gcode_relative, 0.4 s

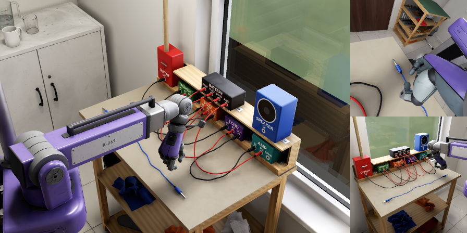R 500 127 917, 16 5 -99, -70 -70 -15, 7, tips 17 29 104, 18 66 105, 6 36 87, -8 31 78, -18 33 70. Base. Camera 151 -1017 2053, 23 76 -61, 96 -29 0

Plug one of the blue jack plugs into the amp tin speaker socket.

G91 G1 X-21.3 Y-28.2 Z-39.4 A-1.5 B4.6 C-8.3 S6.1
M100 (little) 0.1 -0.2 1.1
